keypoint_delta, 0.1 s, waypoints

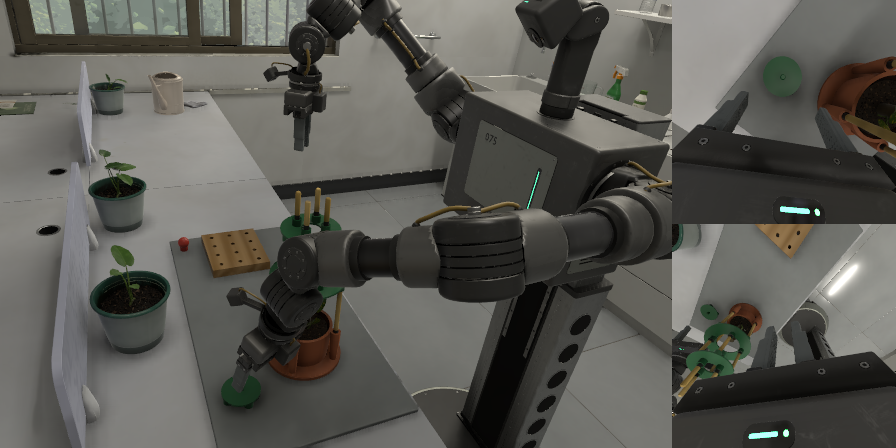R -44 376 1008, 0 100 -1, 28 1 96, 22. L -81 659 628, -25 95 20, 61 -1 79, 94. Base. Camera 773, 4 49 87, 100 -8 0

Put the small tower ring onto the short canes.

R502502501498499501499499500 L495535498495499501495498501 B501500500
